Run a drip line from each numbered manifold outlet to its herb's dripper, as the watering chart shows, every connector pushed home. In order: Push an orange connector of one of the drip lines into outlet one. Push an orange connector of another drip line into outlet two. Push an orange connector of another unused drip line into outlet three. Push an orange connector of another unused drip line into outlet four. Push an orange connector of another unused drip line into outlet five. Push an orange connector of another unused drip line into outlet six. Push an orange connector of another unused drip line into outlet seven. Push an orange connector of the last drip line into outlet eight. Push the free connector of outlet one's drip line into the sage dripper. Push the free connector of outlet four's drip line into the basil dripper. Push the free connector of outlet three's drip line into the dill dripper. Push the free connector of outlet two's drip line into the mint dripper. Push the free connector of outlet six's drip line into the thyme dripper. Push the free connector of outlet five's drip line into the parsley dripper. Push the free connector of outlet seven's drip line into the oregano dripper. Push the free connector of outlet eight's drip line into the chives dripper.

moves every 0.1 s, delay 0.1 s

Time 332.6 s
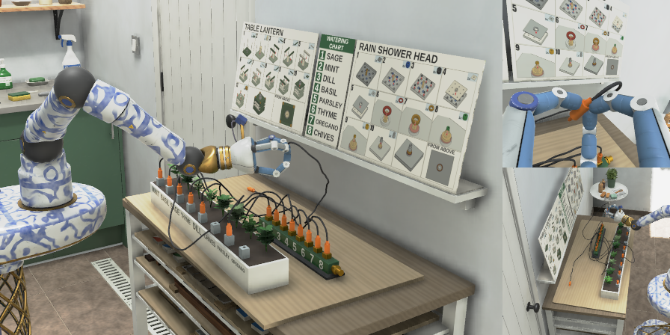C518 R526615637599488503506533406007t500486632i507508631m495508631e400573622

R478519454485492494500
R474523458485491496500
R471527463485489498500
R470531469485487500500
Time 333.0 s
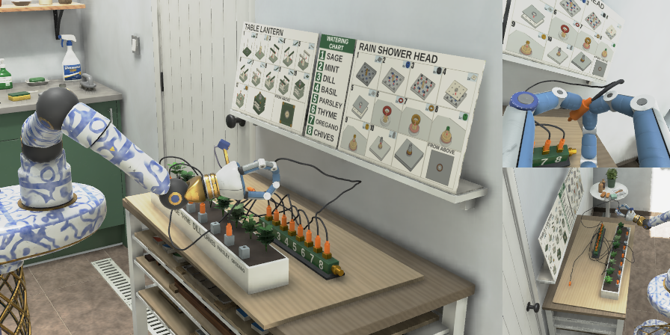C518 R517623617597483516518511402007t500486632i507508631m495508631e393583611

R472534476485486502500
R475535482486486503500
R481535489488486505500
R486535493489485506500
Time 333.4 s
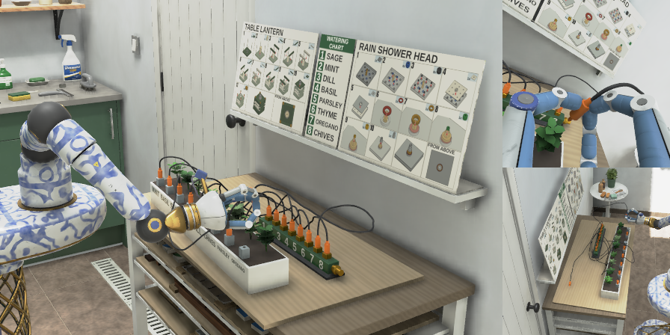C518 R505637607592490537536492407007t500486632i507508631m495508631e390590606

R492530497491487506500
R496523500494490505500
R499512501497495503500
Rt500514491i487489488m512488488
